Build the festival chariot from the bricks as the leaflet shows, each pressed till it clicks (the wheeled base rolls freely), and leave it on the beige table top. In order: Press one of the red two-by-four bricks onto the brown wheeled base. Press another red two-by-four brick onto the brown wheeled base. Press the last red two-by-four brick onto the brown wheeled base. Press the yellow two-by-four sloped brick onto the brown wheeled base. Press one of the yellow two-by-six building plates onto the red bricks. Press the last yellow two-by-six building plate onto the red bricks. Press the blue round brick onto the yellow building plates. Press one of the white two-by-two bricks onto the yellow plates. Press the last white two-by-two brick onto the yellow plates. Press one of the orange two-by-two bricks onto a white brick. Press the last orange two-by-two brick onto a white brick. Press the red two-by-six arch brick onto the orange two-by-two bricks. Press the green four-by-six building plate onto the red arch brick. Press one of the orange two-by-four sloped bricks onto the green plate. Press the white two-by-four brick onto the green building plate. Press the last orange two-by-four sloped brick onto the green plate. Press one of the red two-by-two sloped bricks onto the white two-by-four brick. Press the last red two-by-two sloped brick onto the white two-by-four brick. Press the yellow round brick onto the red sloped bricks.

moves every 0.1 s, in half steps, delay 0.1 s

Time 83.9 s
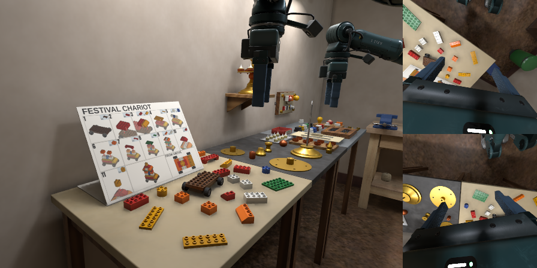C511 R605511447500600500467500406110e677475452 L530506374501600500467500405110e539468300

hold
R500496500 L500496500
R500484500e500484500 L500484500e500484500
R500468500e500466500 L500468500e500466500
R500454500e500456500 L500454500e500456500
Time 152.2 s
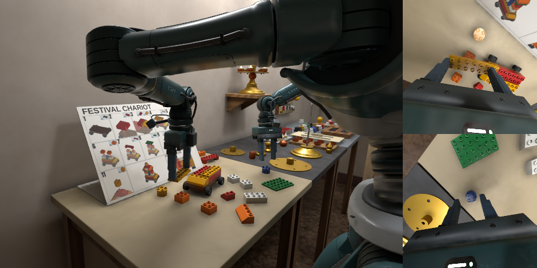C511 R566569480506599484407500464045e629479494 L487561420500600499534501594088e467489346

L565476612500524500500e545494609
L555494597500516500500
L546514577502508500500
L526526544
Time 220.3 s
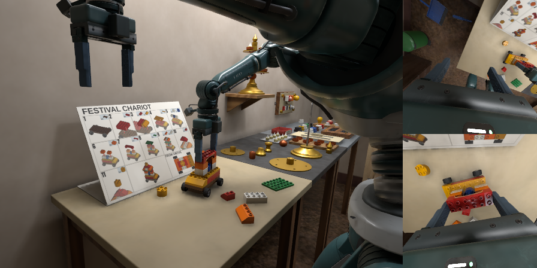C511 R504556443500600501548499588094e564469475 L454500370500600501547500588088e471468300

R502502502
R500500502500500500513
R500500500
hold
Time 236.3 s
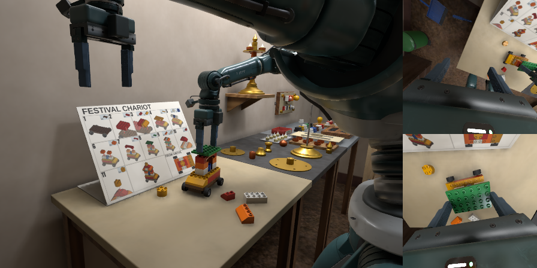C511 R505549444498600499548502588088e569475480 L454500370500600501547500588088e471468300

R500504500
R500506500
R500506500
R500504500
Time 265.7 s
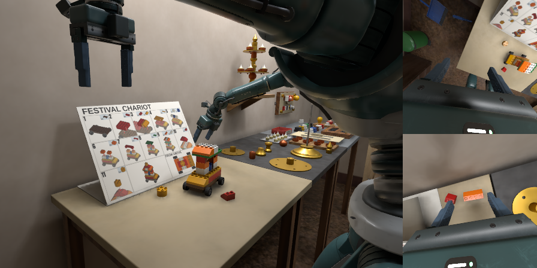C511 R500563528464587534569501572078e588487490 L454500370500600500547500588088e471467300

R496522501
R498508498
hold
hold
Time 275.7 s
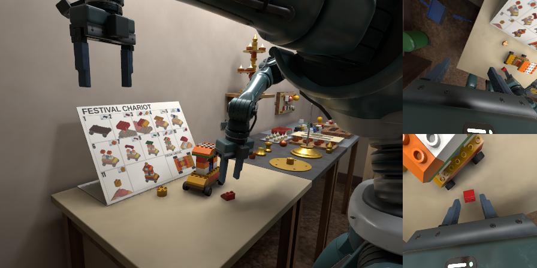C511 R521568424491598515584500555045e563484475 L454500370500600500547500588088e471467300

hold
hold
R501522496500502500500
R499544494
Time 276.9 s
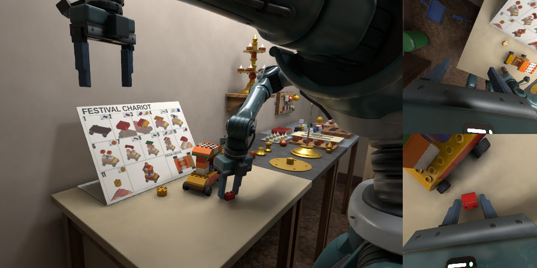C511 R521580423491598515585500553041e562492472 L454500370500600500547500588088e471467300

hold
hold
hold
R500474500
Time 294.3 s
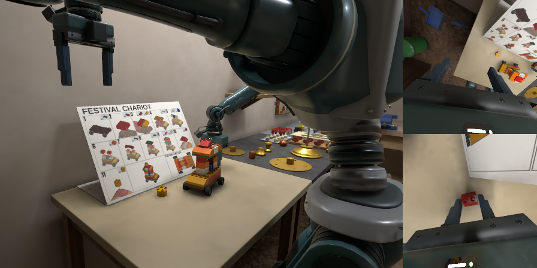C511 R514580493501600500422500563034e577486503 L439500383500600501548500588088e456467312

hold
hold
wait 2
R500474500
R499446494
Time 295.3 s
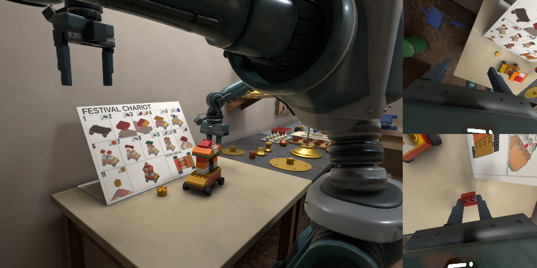C511 R513564487500600501421499562030e579478504 L439500384500600500548500588088e456467312

R489414408498486498500e468448485
R487414405498486498500
R487416405500488500500
R487422405500488500500
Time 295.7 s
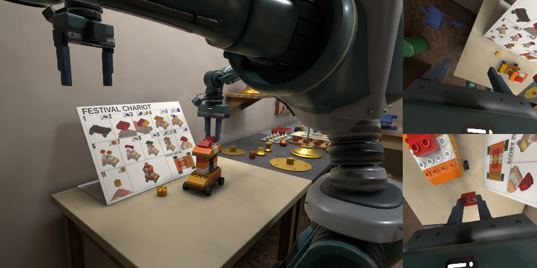C511 R510545468500600500416500554030e573468502 L439500383500600500548500588088e456467313

R490446416
R492474430498496500500
R495502461
R498518488
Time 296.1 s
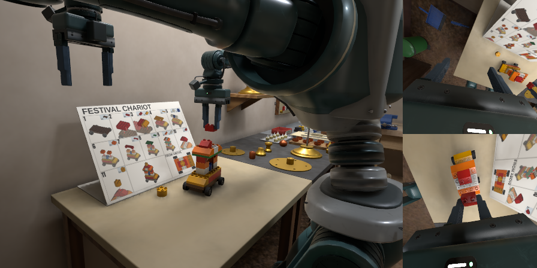C511 R508533451500600501413500549030e564461496 L439500383500600500548500588088e456467313

R500520500
R500512502
R500506500
hold
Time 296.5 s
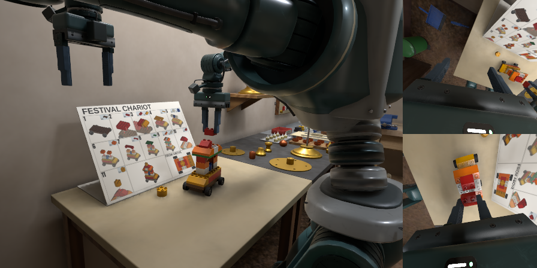C511 R508536448500600500413500549030e562463496 L439500384500600500548500588088e456467313

hold
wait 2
R499504504498500500500
R499510506494500501500
R499520504
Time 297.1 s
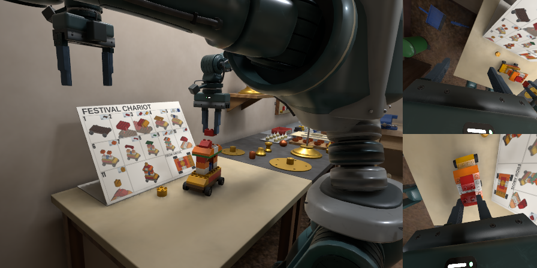C511 R508537448500600500413500549030e563463496 L439500383500600501548500588088e456467313

R500526500
R498526498
R498520498
R500514498
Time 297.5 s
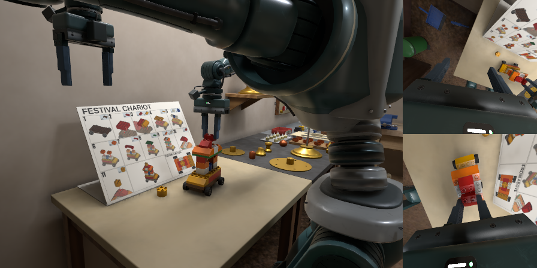C511 R507541448500600497413501549030e563467497 L439500383500600501548500588088e456467313

R500512500
R500508500
R500506500
R500506500
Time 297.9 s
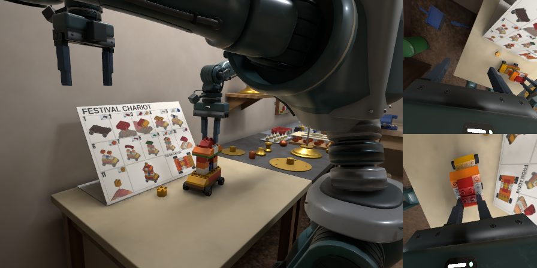C511 R507544448500600497413501549030e562468497 L439500383500600501548500588088e456467313

hold
R500506500
hold
hold
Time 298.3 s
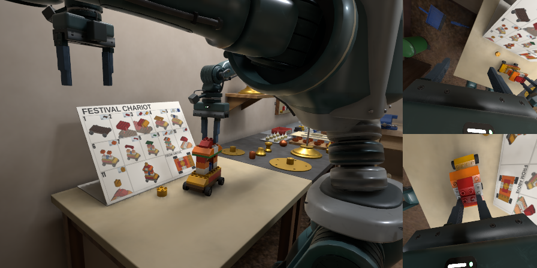C511 R507544448499600498413501549030e562468497 L439500383500600501548500588088e456467313

hold
R502514500
R502520500
R502522500
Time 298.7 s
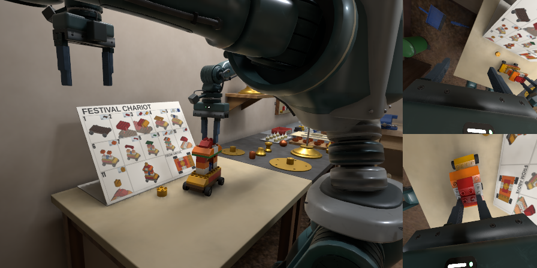C511 R507544448499600498413501549030e562468497 L439500383500600501548500588088e456467313

R502526500
hold
hold
hold
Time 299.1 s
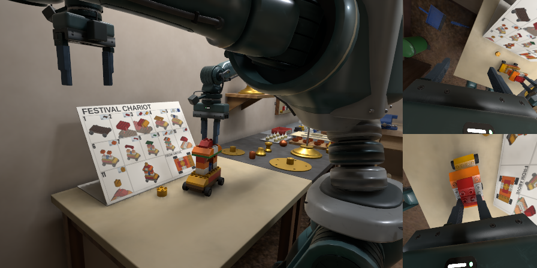C511 R507545448499600498413500549030e562469496 L439500383500600501548499588088e456467312

hold
hold
R502530502
R504534503
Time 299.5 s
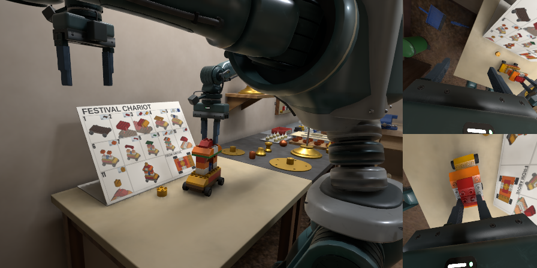C511 R507545448499600498413500549030e561469496 L439500383500600501548500588088e456467312

Re498510500
hold
R504534503
hold
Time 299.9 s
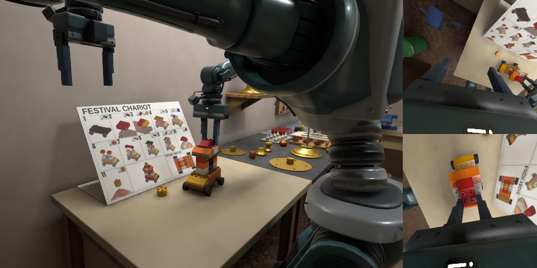C511 R507545448499600498413500549030e561468496 L439500383500600501548500588088e456467313

hold
hold
R503520505
R503508505
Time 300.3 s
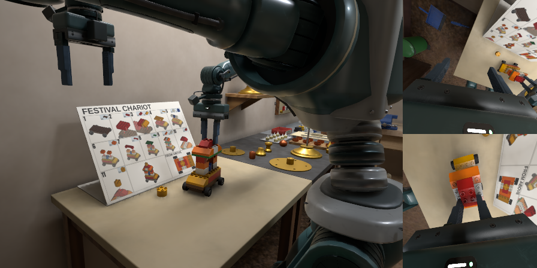C511 R507545448499600498413500549030e561468496 L439499383500600501548499588088e456467313

R502502502
R502500500498500498513
hold
hold
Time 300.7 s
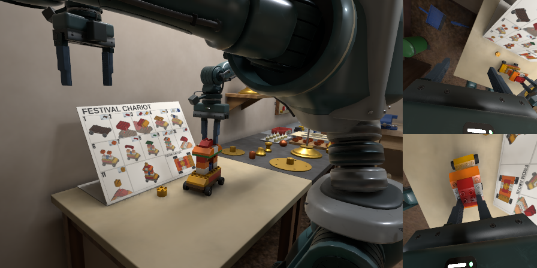C511 R507545448499600498413501549030e562468496 L439500383500600500548500588088e456467313

R500500500500500500500
R498496500
R496474499
R489454494
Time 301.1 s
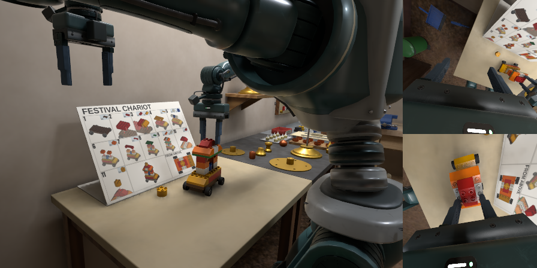C511 R507545448500600498413501549043e562468496 L439499384500600501548500588088e456467313

R454458469498500502500
R417476444495500503503
R395500430493498505500
R391518428491498505500e419526432
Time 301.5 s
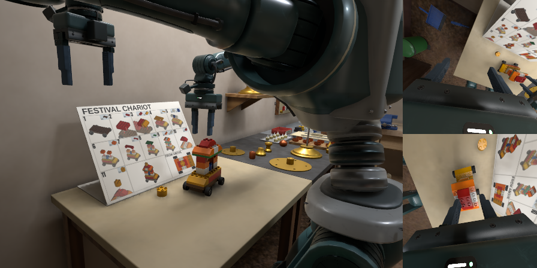C511 R498536442498600496413501549043e555465491 L439499384500600500548500588088e456467313

R397542431491500507500
R408564438491500507500
R437592457491498507500
R463608477491500507500
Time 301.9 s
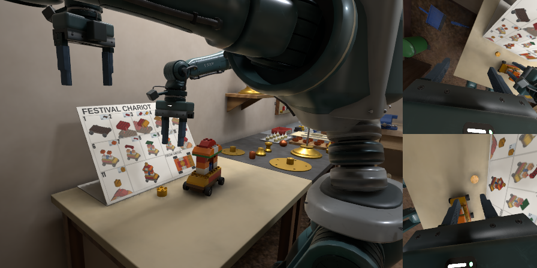C511 R476544427496599489412501548046e538474476 L439500383500600500548500588088e456467313

R485602490495500505500
R496580497
R502552500
R502526502500500502500
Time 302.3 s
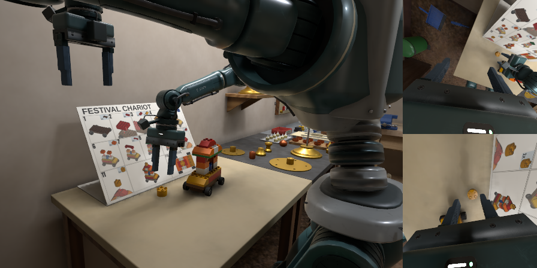C511 R471565424493599485412501547046e535488470 L439500384500600500548500588088e456467313

R500510502
hold
hold
hold
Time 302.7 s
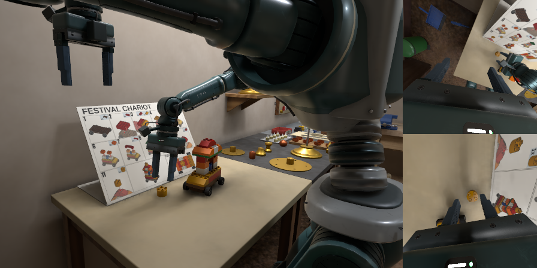C511 R471568424492599485412500547046e535490470 L439500383500600501548500588088e456467313

R497522504500502500500
R495544507500504500500
R495554503
R498548500
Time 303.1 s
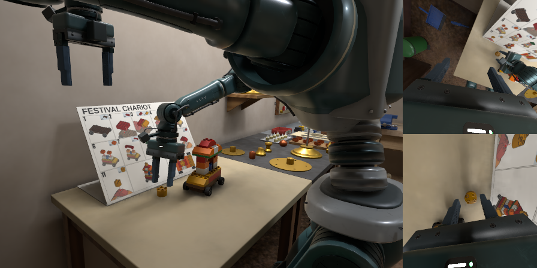C511 R470574425492599485413500549046e535492469 L439500383500600500548500588088e456467313

R500530500
hold
R500502500
R500500500500500500460
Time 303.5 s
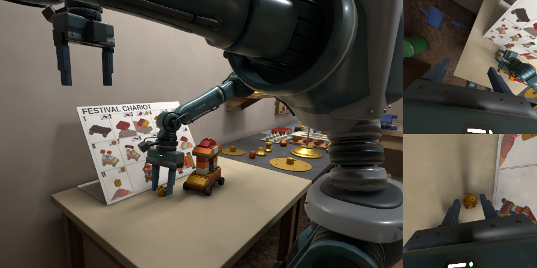C511 R470580425492599485413500549046e535497467 L439500383500600500548500588088e456467313

R500500500500500500460
R500500500500500500460
R500500500500500500465
hold
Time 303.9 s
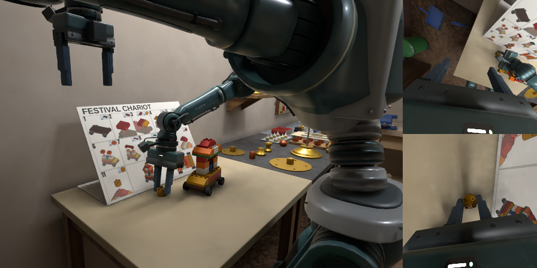C511 R470580425492599485413500549031e535497467 L439500383500600501548500588088e456467313

hold
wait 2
R500472500
R500442500
R502408502
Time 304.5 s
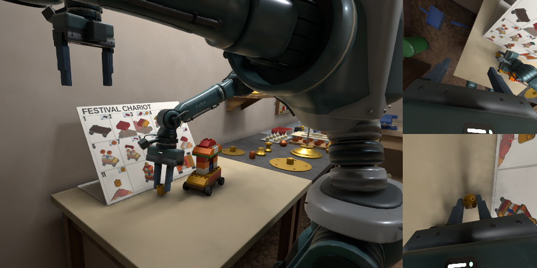C511 R470575425492599485413500549029e535495468 L438500383500600500548500588088e456467313

R505388505
R522378513
R543384524e533420551 Le500500500
R567402538
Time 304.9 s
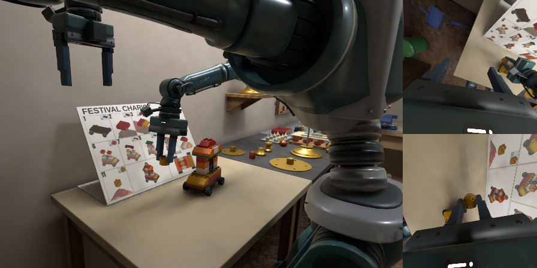C511 R472555426491599485413499549029e537482475 L438500383500600501548499588088e456467313

R586420547
R599434555
R601444555
R592470549
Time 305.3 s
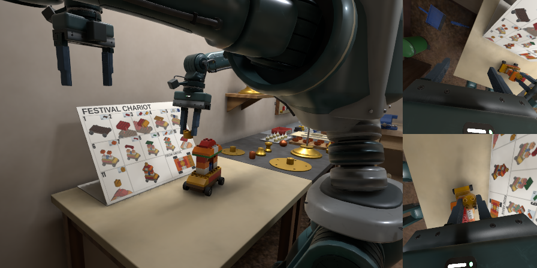C511 R492534437491598485413499549029e552468490 L439500383500600501548499588088e456467313

R575496539
R543516524
R515524508
R502520500
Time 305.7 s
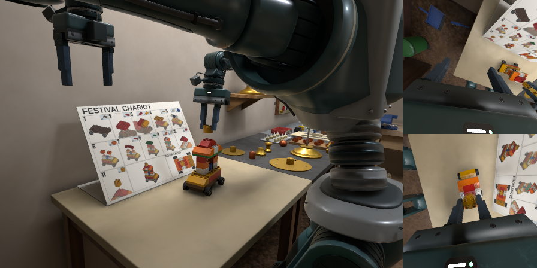C511 R505534444491599485413499549029e567466499 L439500384500600501548500588088e456467312

R498512500
R500506500
R500504500
hold
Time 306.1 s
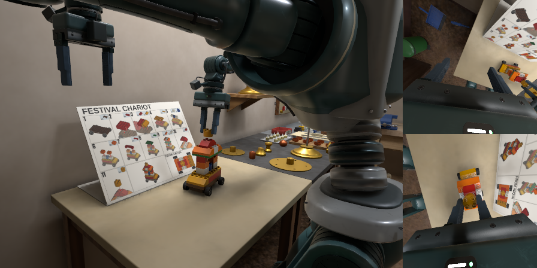C511 R505536444491599486413500549029e567468499 L439500383500600500548500588088e456467312

hold
hold
R500502502498500498500
R500504502499500496500
R500508502
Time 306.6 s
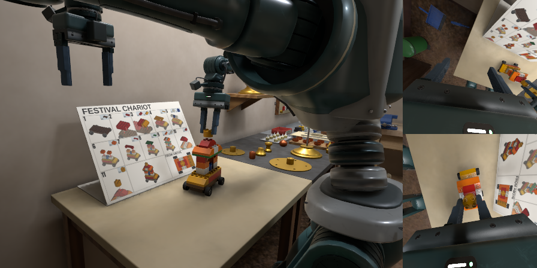C511 R505536444492599485413500549029e567468499 L439500383500600501548500588088e456467313

R500512500
R500510500
R500508500
hold
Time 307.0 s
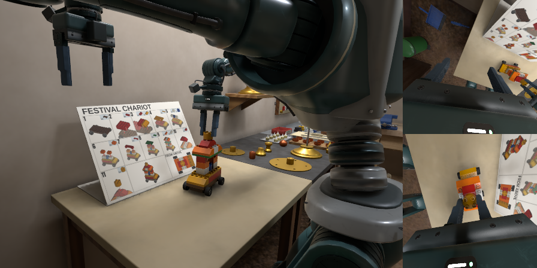C511 R505538444493599485413502549029e566469499 L439500383500600501548500588088e456467313

R500504500
hold
hold
hold
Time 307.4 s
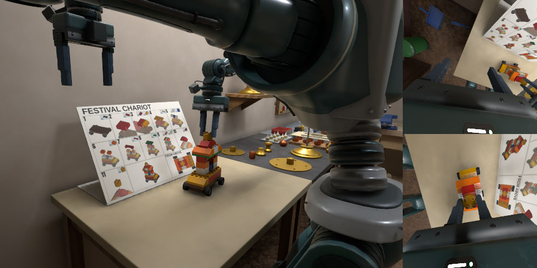C511 R505539444493599485413501549029e566469499 L439500383500600501548500588088e456467313

R500510500
R500518500
R502522502
R502522502
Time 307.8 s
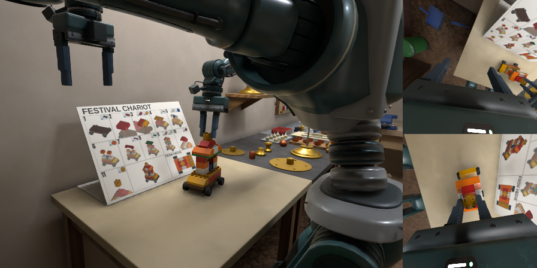C511 R505540444493599485413501549029e566470499 L439500383500600501548500588088e456467313

R502524502
hold
hold
hold
